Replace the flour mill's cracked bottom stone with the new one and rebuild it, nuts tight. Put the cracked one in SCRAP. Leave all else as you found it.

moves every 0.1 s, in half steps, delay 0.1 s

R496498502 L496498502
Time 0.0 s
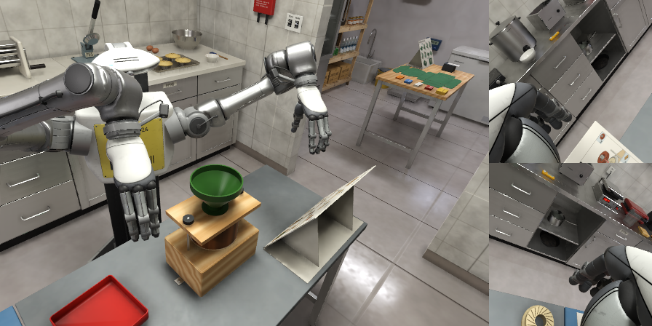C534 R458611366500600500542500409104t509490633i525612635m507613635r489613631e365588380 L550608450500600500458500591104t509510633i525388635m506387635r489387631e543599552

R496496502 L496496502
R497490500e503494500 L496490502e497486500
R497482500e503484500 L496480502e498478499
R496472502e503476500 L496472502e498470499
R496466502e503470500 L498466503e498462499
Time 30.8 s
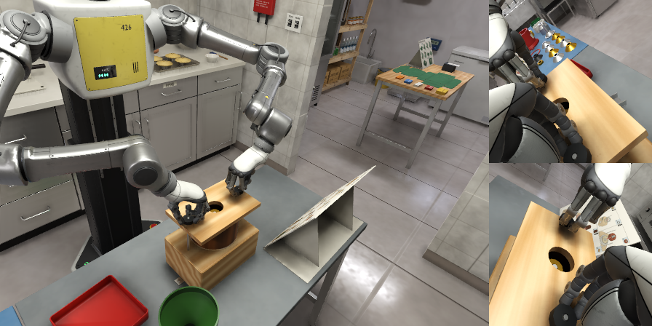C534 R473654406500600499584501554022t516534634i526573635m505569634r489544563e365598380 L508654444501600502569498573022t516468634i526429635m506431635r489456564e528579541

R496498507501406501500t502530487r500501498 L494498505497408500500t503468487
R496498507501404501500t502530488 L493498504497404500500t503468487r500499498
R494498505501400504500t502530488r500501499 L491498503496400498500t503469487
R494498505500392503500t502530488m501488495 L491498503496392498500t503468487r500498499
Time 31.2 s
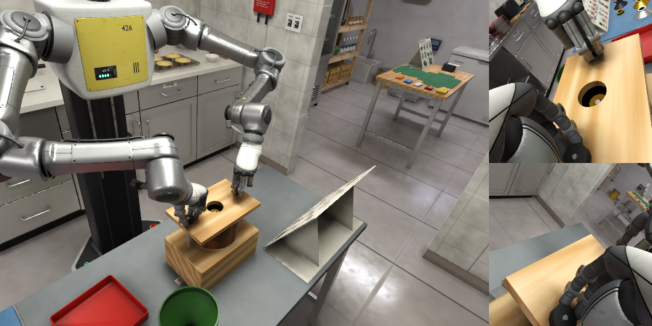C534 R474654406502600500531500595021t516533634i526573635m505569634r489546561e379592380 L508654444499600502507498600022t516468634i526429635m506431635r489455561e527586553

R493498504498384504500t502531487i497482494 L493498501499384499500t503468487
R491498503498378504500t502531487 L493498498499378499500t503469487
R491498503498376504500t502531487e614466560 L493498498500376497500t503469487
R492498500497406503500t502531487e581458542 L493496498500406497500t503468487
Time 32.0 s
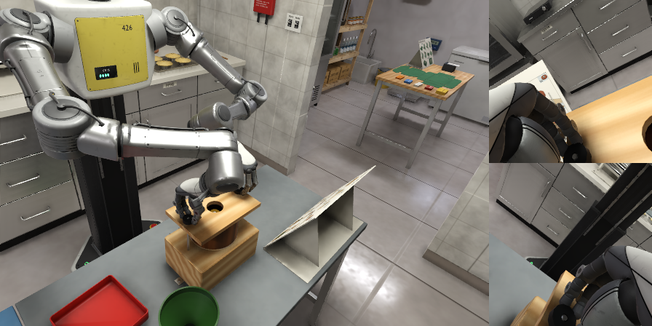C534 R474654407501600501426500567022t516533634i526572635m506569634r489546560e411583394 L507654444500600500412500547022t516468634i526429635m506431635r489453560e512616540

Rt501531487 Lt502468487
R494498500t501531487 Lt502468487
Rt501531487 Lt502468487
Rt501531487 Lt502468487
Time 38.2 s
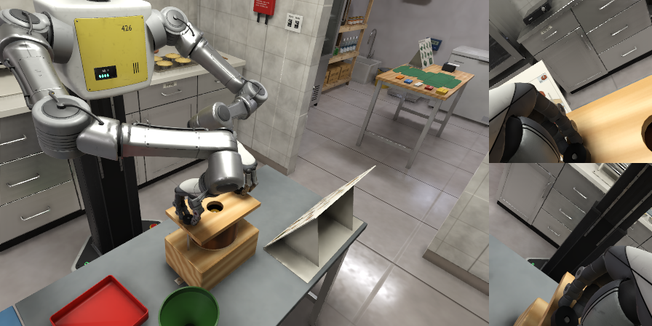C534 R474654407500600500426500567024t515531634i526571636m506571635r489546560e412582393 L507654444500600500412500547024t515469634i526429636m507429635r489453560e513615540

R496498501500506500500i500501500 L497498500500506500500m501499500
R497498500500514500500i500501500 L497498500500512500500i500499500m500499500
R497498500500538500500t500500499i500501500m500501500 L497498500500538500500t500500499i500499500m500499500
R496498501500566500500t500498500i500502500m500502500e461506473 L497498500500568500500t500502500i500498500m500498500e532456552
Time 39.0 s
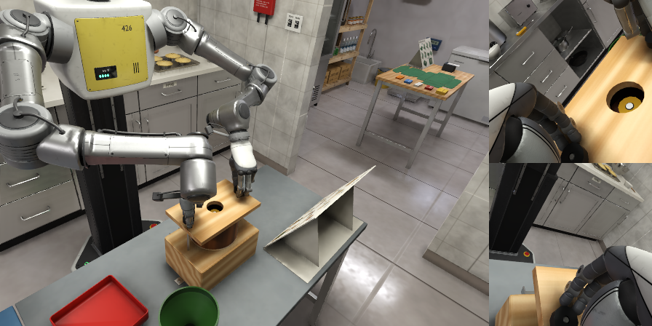C534 R473654407499600499494501600033t515527634i526576636m506575636r489546560e397584385 L507654444501600501470499595033t515473634i526424636m507424635r489453561e521603553

R494498500503608497500r500498508 L503496500498606504500r500503507
R496498501502596496500r500498507e417496474 L506494500498594504500r500501505
R496500501502588496500r500499505 L506494500499586501500i499501500r500501504
R494500503500588497500i499499500e434518491 L503494500499588501500e502474438
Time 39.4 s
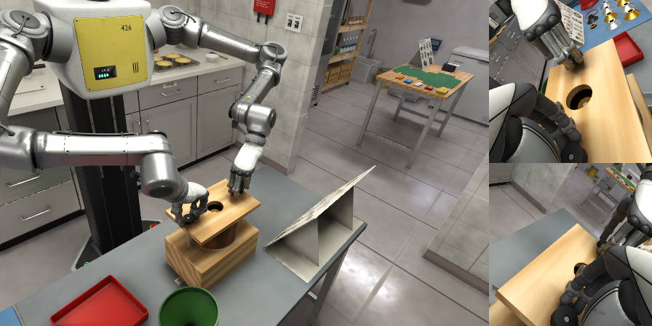C534 R473654406498600499563502578033t515526634i526576636m506576636r489544569e377584377 L508654444501600501542499591034t515474634i526424636m507424635r489456568e529580551

R494498505500592497500t500499501 L499494499501592501500r500500502
R497498508500598497500r500500501 L496494498503600503500r500500501
R498500507499606496500i500500499e468604533 L496496498503608503500r500500501
R500500506499612496500 L496498498501614501500
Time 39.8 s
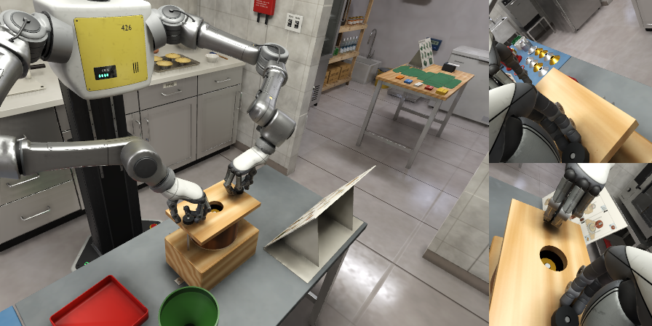C534 R473654407498600500598502520034t514525634i525575636m506576636r489544571e365591377 L508654444501600500590499543033t515474634i525424636m507424635r489456571e528578538

R498500504497618497500 L497496500503618500500
R498498504497620497500 L497496500503620500500e453502374
R500498506496622498500 L497496500503620500500
R501498504496604501500 L497496500504602499500
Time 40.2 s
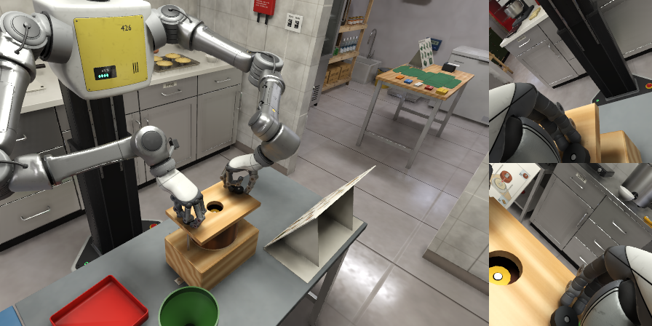C534 R473654407500600502580501440034t514525635i525576635m506576636r489544571e368613387 L508654443499600498592500460033t515474634i525424636m507424635r489456571e521581516

R500498506496558501500 L497498503503558497500
R500498506 L497498503503520497500
L498498504
R497498503499500501500
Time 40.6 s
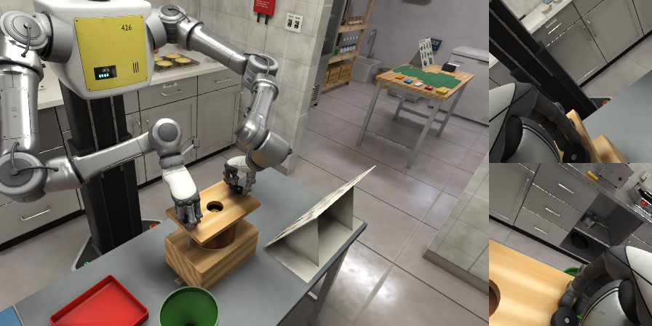C534 R473654407501600500553500415034t514525635i525576635m506576636r489544571e378621397 L508654443499600500572500430033t515474634i525424636m507424635r489456571e516580506

Rt501504500i500498501m500497500 Lt500498500i500504499m500503500
Rt501506500i500496501m500495500 Lt501496500i500507499m500505500
R500500503500498500500t501506500i500495500m500495500 L497498503500498500500m500505500
Rt501505500i500493500m500498500 Lt501496500i500499500m500505500e497494494
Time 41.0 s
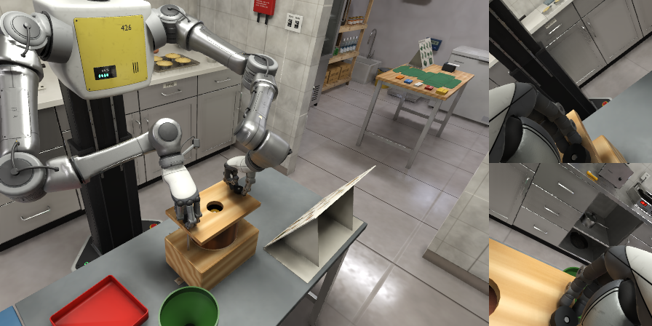C534 R473654407500600500553500415028t515529635i525574636m506573636r489544571e378621397 L507654443500600500572500430028t515471634i525428635m507428635r489456571e516580505

R499498501500496500500t500506499i500495499m500497499 L500498503500496500500t500499500i500501500m500501500
R499498501500494500500t501514496i499492498m500493497r500500497e497490491 L500498503500494500500t501490498i499505499m499504498r500500499
R499500501500482500500t502522493i498488496m500489496e488484484 L499498501500482500500t501485496i499508498m499507497r500500497
R499498501500458500500t502518494i498490497m500491497r500500497 L499498501499460499500t501488497i499506499m499506498
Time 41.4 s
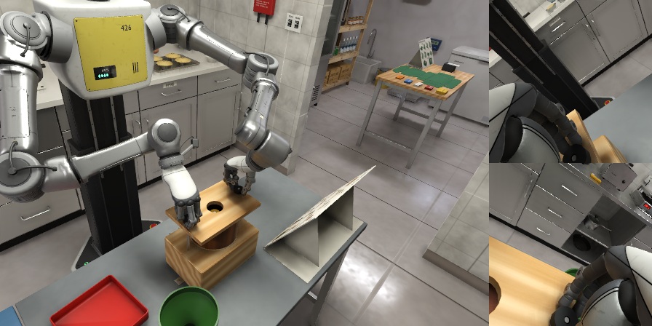C534 R473654407500600500556500417025t515531635i526572636m506571635r489544570e378620396 L507654443500600501575500433026t515471634i525428635m507429635r489456570e516579505

R499498501500432500500t501518494m500492497r500500497 L500498503499432499500t501486496i499507498m500506497r500500497
R497498503500404500500t502520494i499489497m500492497r500500497 L500498506499404501500t501487496r500500497e533508573
R497498503501386499500t502521493m500491496r500500497 L500498506499386501500t501485496i499508498m500507498r500500497
R497498503503378500500t502521493r500501497 L500498506497378500500t501482495i499509498m500508498r500500497
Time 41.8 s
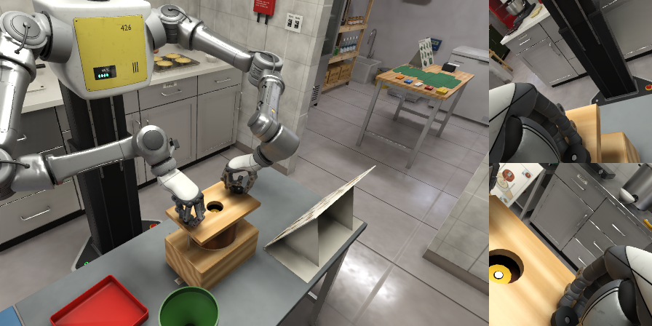C534 R473654407499600499592500460024t515531634i526572636m506571635r489544566e368613388 L508654443501600501598500483025t515470634i525429635m507430635r489456566e521580515

R497498503503380500500t502521493r500501497 L500496506497380500500t501480494i499510497m500509497r500499497e532494613
R499498501504392499500t501520494r500501497 L500498506496390501500t501480494r500499497
R497498500504402499500t501520494 L500498506496400501500t501480494r500499497
R499498499503408500500t501520493m500491497r500501498 L500498506497406500500t501480494r500499498
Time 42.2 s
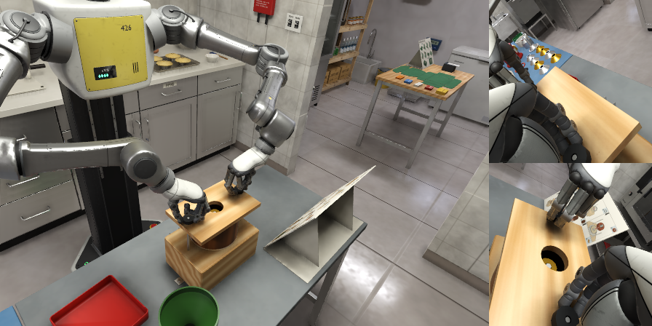C534 R473654407499600499592501540023t515532634i526571636m506571635r489545562e365591377 L508654443501600501579499561024t515469634i526429635m507430635r489455562e528579538

R500498500501412501500t501520493 L498498507497412500500t501481494
R499496501501412501500t501520494r500502499 L494498505497414500500t501482494r500498499e494542555
R499496501501406501500t501519494i498488496 L493498504497408500500t501482494i498511497m499510496
R500496503501400501500t501519494 L493498504497402500500t501482494
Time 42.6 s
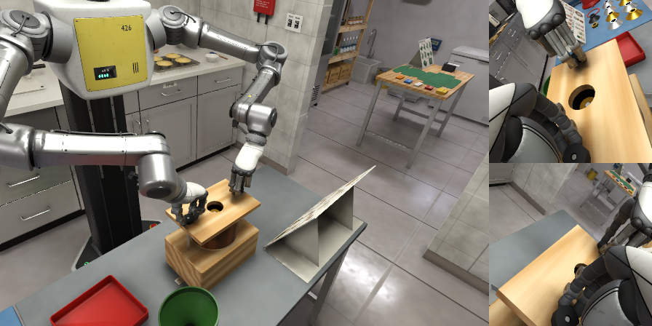C534 R473654406500600499549500587023t516532634i526572636m506571635r489547560e377582376 L508654444500600502526498596024t515469634i526428635m507429635r489454560e529580551

R498498504500394503500t501519494 L494498503499394499500t501482494
R498496504499386501500t501520494 L494498503499384499500t501482494
R499496501499378501500t501520494e624492564 L493498501497378497500t501482494
R499496501498376504500t501520494 L494496500499376496500t501482495
